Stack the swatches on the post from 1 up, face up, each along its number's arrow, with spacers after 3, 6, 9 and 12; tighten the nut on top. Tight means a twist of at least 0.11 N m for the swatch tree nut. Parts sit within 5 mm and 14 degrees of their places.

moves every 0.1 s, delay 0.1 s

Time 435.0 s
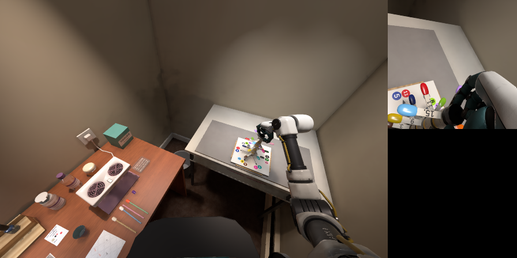C546 R592636367502600499467501595015t517526607i518568608m507544574r490541565l479539560e586614270

R498497500500443502500
R498497500500444501500
R497497500500448501500
R497497500500454501500
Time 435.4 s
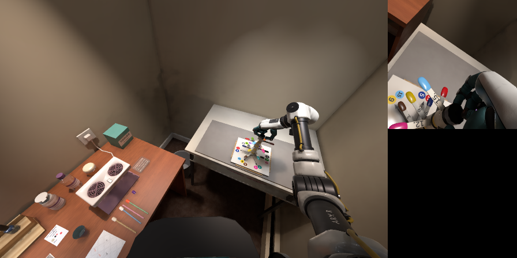C546 R592636367501600500412501548015t517526607i518569608m507544574r490541565l479539560e587602283

R497497499500463500500
R498497498500477500500
R498497497
hold
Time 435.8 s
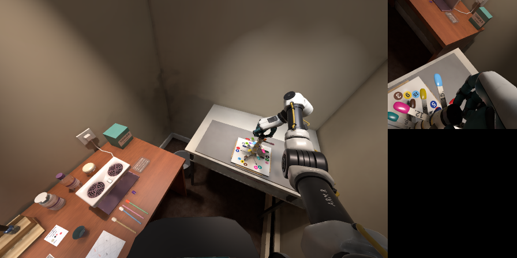C546 R592636367500600500400500509015t517525607i518569608m507544574r490541565l479539560e580589298

Rt501505500i500495500
Rt500501500
Ri500495500
Rt500501498i500498498l500500499
